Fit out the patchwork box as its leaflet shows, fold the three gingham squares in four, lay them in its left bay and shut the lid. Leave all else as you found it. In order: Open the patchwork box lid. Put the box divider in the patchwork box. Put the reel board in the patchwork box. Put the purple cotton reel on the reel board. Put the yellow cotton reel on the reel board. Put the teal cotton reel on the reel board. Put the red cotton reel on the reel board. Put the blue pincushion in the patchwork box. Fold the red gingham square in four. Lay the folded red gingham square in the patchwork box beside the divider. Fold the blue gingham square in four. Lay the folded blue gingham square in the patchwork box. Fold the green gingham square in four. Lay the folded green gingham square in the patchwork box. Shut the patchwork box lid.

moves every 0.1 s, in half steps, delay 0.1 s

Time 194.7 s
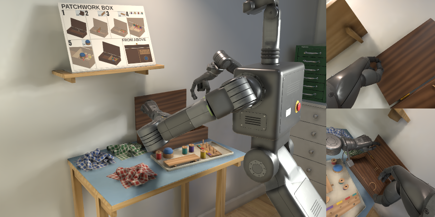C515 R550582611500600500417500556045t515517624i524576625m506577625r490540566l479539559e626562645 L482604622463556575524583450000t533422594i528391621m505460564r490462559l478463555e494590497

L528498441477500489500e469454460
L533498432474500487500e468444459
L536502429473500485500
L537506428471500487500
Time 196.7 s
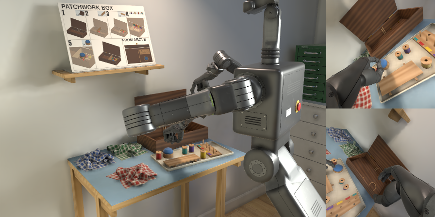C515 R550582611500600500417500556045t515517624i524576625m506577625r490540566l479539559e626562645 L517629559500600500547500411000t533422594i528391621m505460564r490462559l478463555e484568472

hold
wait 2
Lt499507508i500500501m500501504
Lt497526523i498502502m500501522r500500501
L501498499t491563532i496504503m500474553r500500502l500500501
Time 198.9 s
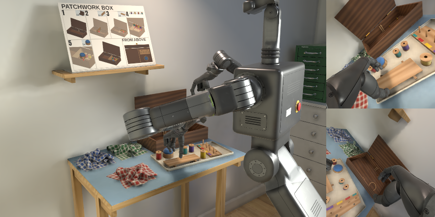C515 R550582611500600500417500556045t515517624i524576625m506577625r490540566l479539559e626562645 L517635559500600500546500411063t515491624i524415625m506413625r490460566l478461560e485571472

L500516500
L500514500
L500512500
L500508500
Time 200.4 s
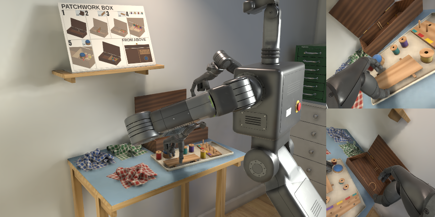C515 R550582611500600500417500556045t515517624i524576625m506577625r490540566l479539559e626562645 L516641560500600500547500411064t515493625i524414625m506414625r490460566l478461560e486575472

L503512500
L503508500
L501506499t500496500i500505500m500504500
Lt500495500m500505500e499496504
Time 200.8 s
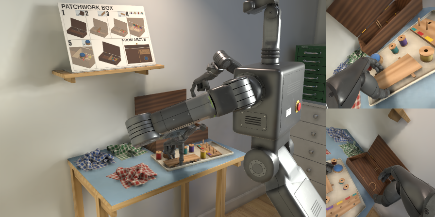C515 R550582611500600500417500556045t515517624i524576625m506577625r490540566l479539559e626562645 L517643560500600500546500411064t515493625i524414625m506414625r490460566l478461560e486577473

L501500496i500505500m500505500
L501496496t500496500i500505500m500505500
L503498494t500496500i500505500m500505500
L503498497t500501500i499500500m500505500
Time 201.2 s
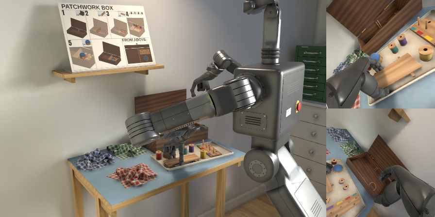C515 R550582611500600500417500556045t515517624i524576625m506577625r490540566l479539559e626562645 L517644560500600500546500411055t515489625i524419625m506418625r490460566l478461560e486576473

Lt500495500i500502500m500501500
Lt500488499i499505500m500504499r500499498l501500497
Lt501481497i500508499m500506498r500500497
Li499508499m500507498
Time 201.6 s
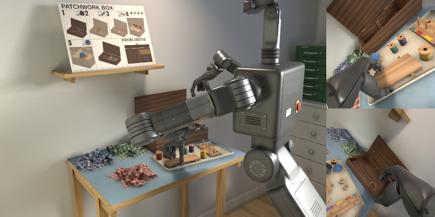C515 R550582611500600500417500556045t515517624i524576625m506577625r490540566l479539559e626562645 L517644559500600500547500411053t515488625i524421626m506420625r490460565l479461559e486576473

Lt501482497i499511498m500510498r500500497l501500497
Lr500500497
L501494499
L501488499i499510499r500500497l500500498
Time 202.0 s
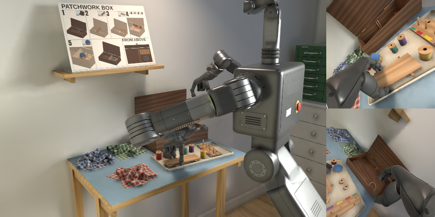C515 R550582611500600500417500556045t515517624i524576625m506577625r490540566l479539559e626562645 L517644559500600500546500411051t515487624i523421625m506421625r490460562l479461556e486576473

L500482500
L500480500r500499497l500500498
L501480499
L501480499
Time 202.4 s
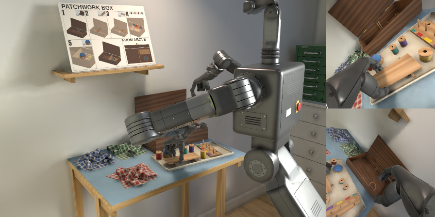C515 R550582611500600500417500556045t515517624i524576625m506577625r490540566l479539559e626562645 L517641559500600500546500411051t515487624i523421625m506421625r490460558l479461553e486575472

L500480500r499499499l500499499
L500482500
L501486499
L501490499t502481498r500499499l500499499
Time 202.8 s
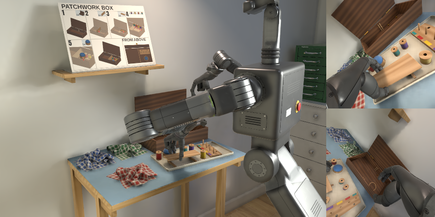C515 R550582611500600500417500556045t515517624i524576625m506577625r490540566l479539559e626562645 L517638559500600500546500411051t515487624i523421625m506421625r490459557l479460552e485573472

hold
hold
hold
R496496499t500504500i500496500m500496500 L500496500
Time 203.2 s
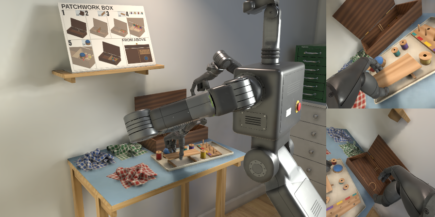C515 R550582611500600500417500556045t515517624i524576625m506577625r490540566l479539559e626562645 L517637559500600500546500411051t516487624i523421625m506421625r490458556l478459551e485573472

R490494499 L501492501503498503500
R480490501t500504500i500496500m500496500 L502486504506498505500
R470486502t500506500 L500482506509498505500
R465484503t500501500 L500474508513496507500
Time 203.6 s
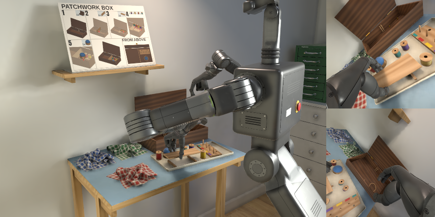C515 R548581611500600500417500556038t515520624i524573625m506573625r490540566l479539559e624562645 L517635560498600502547503412051t516487624i523421625m506421625r490458556l478459551e485573473

R463484501t500505499i500497500m500497499 L502470510514494508500
R463484501t499499500i500500501m500499500 L503464514519494512500e500504508
R463484501 L503462517520494513500
R465484503i500501500m500501501 L503458517522494515500
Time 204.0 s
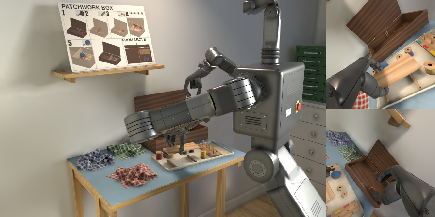C515 R540578611500600500417500556032t515524624i524571625m506571624r490540566l479539559e616560644 L517629563492599513550515415051t516487624i523421625m506421625r490458556l478459551e485574473

R465482503 L503458517523492516500
R463482501t500499500 L503458520525492515500
R463484501 L503462520525492515500t500481497i500509499r500499500l500499500
R465484503 L505464521525492515500e506516522
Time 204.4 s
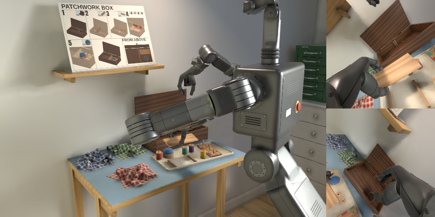C515 R532575612500600500417500556035t515522624i524571625m506572625r490540566l479539559e609559642 L517621567480594528551534421051t516487624i523421625m506421625r490458556l478459551e486577475

R469486501 L505464521523492516500e506516525
R477488501 L505466521523494516500e508518527
R487492499 L505470521523494516500e509522525
L505472521525492518500e511522529
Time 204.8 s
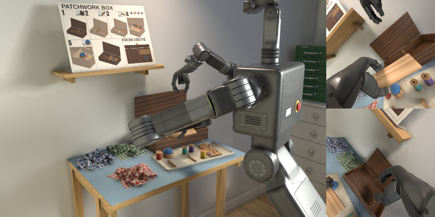C515 R525572612500600500417500556035t515522624i524571625m506572625r490540566l479539559e604557640 L517613572468585542550553432051t515487624i524421625m506421625r490457556l478458551e487581480

R501496499 L505474521522492518500
R503498500 L505476521520492519500
L505476524520492519500
L505478524519490521500
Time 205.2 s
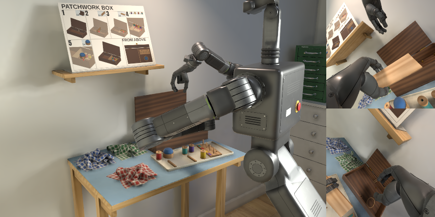C515 R524572613500600500417500556035t515522624i524571625m506572625r490540566l479539559e603556640 L517607578455572552546569444051t515487624i524421625m506421625r490457556l478458551e490585487

L505478524519490521500e516514542
L505478524519492521500e517514540
L506478525521492522500e519524532
L506480525519492521500t502481497e528536523
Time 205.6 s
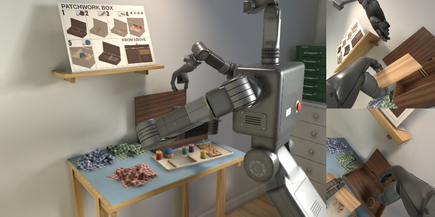C515 R524572613500600500417500556035t515522624i524571625m506572625r490540566l479539559e603556640 L517602583441556558538582458051t515487624i524421625m506421625r490457556l478458551e493589495

L505480524520490519500e530538517
L505482524520490519500e532538516
L506484525519492521500e532536516
L506484525519492521500e532534516
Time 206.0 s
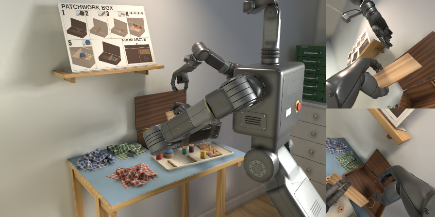C515 R525572613500600500417500556035t515522624i524571625m506572625r490540566l479539559e603556640 L517598589430538560527592473051t515487624i524421625m506421625r490457556l478458551e499597500

L506484525519492521500e533534517
L505488527519492521500e535530519
L505490524518492519500e528518523
L505490521516494518500e522508526
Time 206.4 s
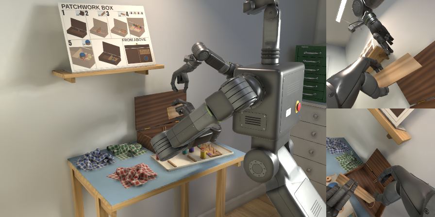C515 R525572613500600500417500556035t515522624i524571625m506572625r490540566l479539559e603556640 L518595595422519560514598486051t515487624i524421625m506421625r490457556l478458551e506604504

L503494517515494514500e522512521
L503494514512496511500e523516513
L503496511509496508500e520514508
L500496506506498505500
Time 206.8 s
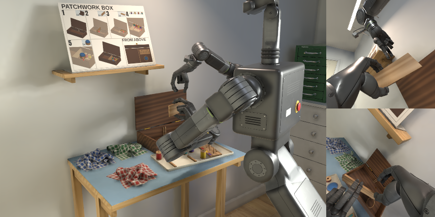C515 R525572613500600500417500556035t515522624i524571625m506572625r490540566l479539559e603556640 L518593599418505557504600497051t515487624i524421625m506421625r490457556l478458551e511606508

L500498503503498503500
hold
hold
hold
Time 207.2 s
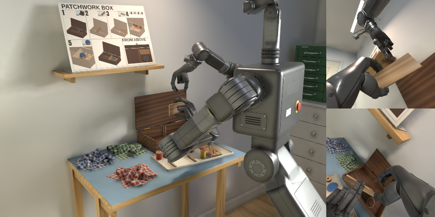C515 R525572613500600500417500556035t515522624i524571625m506572625r490540566l479539559e603556640 L519592601417500556500600500051t515487624i524421625m506421625r490457556l478458551e513607509

hold
hold
R498498496
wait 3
R503502497t500505500i500495500m500495500 L501496496
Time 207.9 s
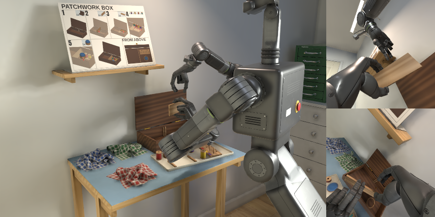C515 R524572613500600500417500556035t515522624i524571625m506572625r490540566l479539559e603556640 L518592601417501556500600500051t515487624i524421625m506421625r490457556l478458551e513607509

R503510497
R503520497 L500498497
R503526497497500500500t501506499i500497499m500497499 Lt503481498i498510499
R503530497t500501500i501500500m500499500
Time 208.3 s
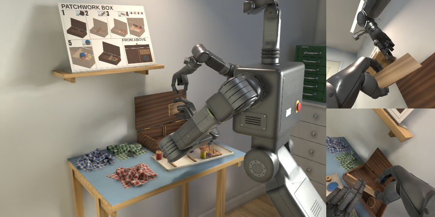C515 R525575613500600500417500556026t515526624i524567625m506567625r490540566l479539559e604558640 L518592600417501556500600500051t515487624i524421625m506421625r490457556l478458551e513607509

R503530497t500505499i500497500m500497499
R501530499t500498501i500501501m500501501
R500530497m500501500
R500532497i500502500e510512501 Lt500481497i500510499m500508498
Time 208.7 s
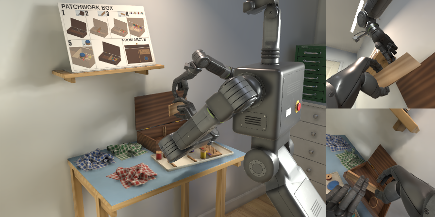C515 R525582613500600499417501556022t515529624i524565625m506566625r490540566l479539559e606562640 L518592601417501556500600500051t517487625i523421626m506422625r490457556l478458551e513607509

R500528497
R500522497
R501516496
hold
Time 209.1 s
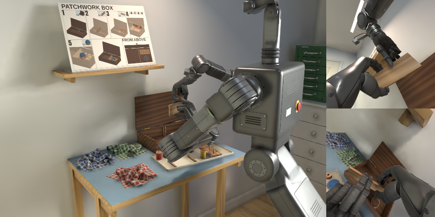C515 R525588612500600499417501556025t515527625i524567625m506567625r490540566l479539559e607565640 L518592601417501556500600500051t516487625i524421626m506421625r490457556l478458551e513607509

hold
hold
Rt500506500i500495500m500496500
hold
Rt500506500i500495500m500495500
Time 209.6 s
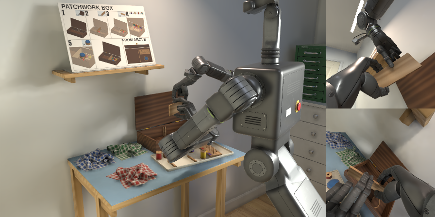C515 R525588612500600499417501556020t515530625i524565625m506565625r490540566l479539559e608565640 L518592601417501556500600500051t516487625i524422626m506421625r490457556l478458551e513607509

Rt500505500i500495500m500495500
Rt500505500i500495500m500495500
Rt500505500i500495500m500495500
Rt500505500i500494500m500495500 Lt499481497
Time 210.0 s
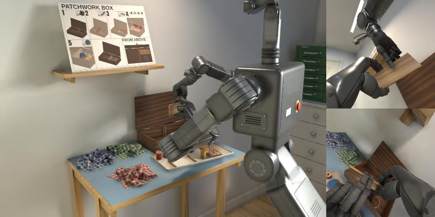C515 R525588612500600499417501556008t515536625i524558626m506559625r490540566l479539559e608565640 L518592601417501556500600500051t516487625i524422626m506421625r490457556l478458551e513607509

Rt500505500i500495500m500495500
Rt500502500i500499500m500499500
Rt501513495i498494497m500495497r500500499l500501499
Rt502524489i497489495m499490494r500500497l501501498
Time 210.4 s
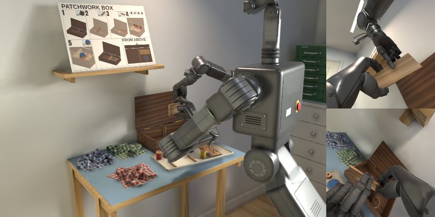C515 R525588612500600499417501556004t515538626i524556626m506556626r490540566l479539559e608565640 L518592601417501556500600500051t515487624i524422626m506421625r490457556l478458551e513607509

Rt504531484i496484493m499486492l501500497
Rr500500497l501500497 Lt502481497
Rm499486492r500500497
Rr500500497l500500498
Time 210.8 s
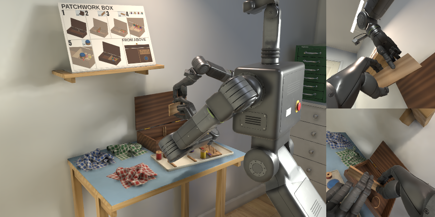C515 R525588612500600499417501556000t515540624i523555625m508556625r490540562l479539556e608565640 L518592601417501556501600500051t515487624i524421626m506421625r490457556l478458551e513607509

Rr500500497l500500498
hold
Rr500501497l500501498 Lt500491499i499505499m500504499
Lt499500500i500501500m500501500
Lt500501500i500499500m500499500
Rr499501499l500501499 Lt500501500i500498500m500498500
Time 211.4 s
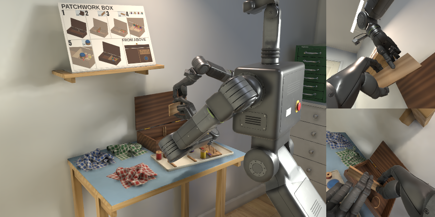C515 R525588612500600499417501556000t516540624i523555625m510555624r491541557l479540553e608565640 L518592601417501556501600500053t515489624i524421626m506421625r490457556l478458551e513607509

Lt500501500i500498500m500497500
Lt500502500i500497500m500497500
Rm495485492r500501499l500501499 Lt500508500i500492500m500492500r500501502l501502502
Lt500508500i500491500m500491500r500502506l500501503
Lr500501505l501502505
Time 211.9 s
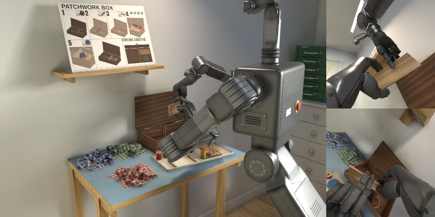C515 R525588612500600499417501556000t516540624i523555625m509555625r490542557l478541552e608565640 L518592601417501556500600500061t516492625i524416626m506416625r490458557l478458551e513607509

Rm498486492r500501499 Lt500502500m500497500r500501503
L504498496r500500502l500500502
L508498494r500500502l500500502
L517498488r500500502
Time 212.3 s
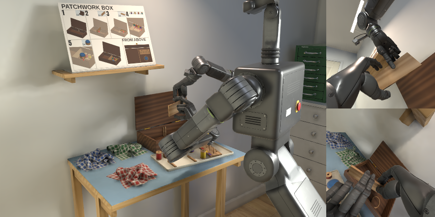C515 R525588612500600499417501556000t515540624i523555626m507555625r490543556l478542551e608565640 L519592600417500556500600500073t515498625i524410626m506409625r490459562l478460556e513607509

L529498481r500500502
L539498473r500500502l500500502e522528482
L544498467e526534478
L541496465499502499500r500500502
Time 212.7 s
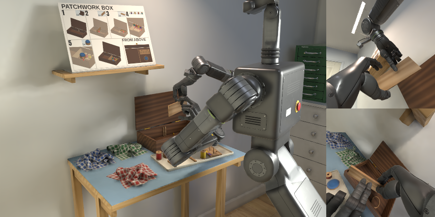C515 R525588612500600499417501556000t515540624i523555626m508555625r490543556l478542551e608565640 L525593596417501556501600499073t515498625i524410626m506409625r490459565l478460558e516610508

L532496469497504497500r500501501l501501501
L512498473491506492500
L495502470485510486500
L480504465484514482500
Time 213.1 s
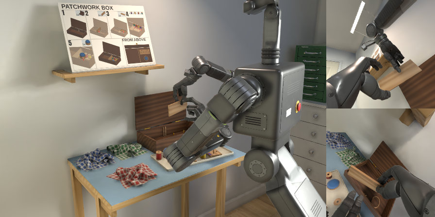C515 R525588612500600499417501556000t515540624i523555626m508555625r490543556l478542551e608565640 L530593591419507559505600495073t515498625i524410626m506409625r490460566l479461560e518614503

L470508461482516481500
L460510457481516479500e452476431
L453512453481516479500e448466424
L450512454482514481500e449458420
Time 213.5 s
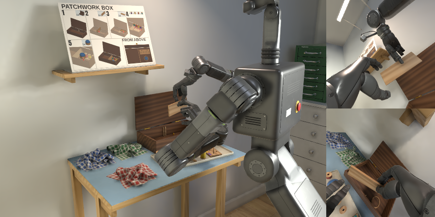C515 R525588612500600499417501556000t515540624i523555626m508555625r490543556l478542551e608565640 L525595584428524565516597482073t515498625i524410626m506409625r490460566l479461560e510611490

L448514454481514482500
L446514455481516482500
L449514458482514481500
L452512463480514481500
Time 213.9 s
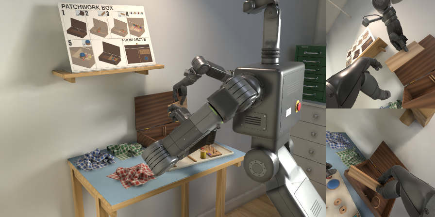C515 R525588612500600499417501556000t515540624i523555626m508555625r490543556l478542551e608565640 L513600573442545568528589464073t515498625i524410626m506409625r490460566l479461560e500601472

L457508470478516482500
L461506474478516485500e473426439
L465504478478516488500
L467504480477518489500
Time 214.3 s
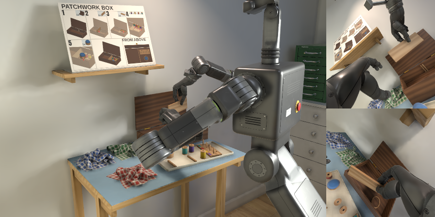C515 R525588612500600499417501556000t515540624i523555626m508555625r490543556l478542551e608565640 L504603567456562565534579448073t515498625i524410626m506409625r490460566l479461560e494587456

L468504481477518489500
R503498500 L467504483476518491500
L467504486476518491500
L468504487476518491500
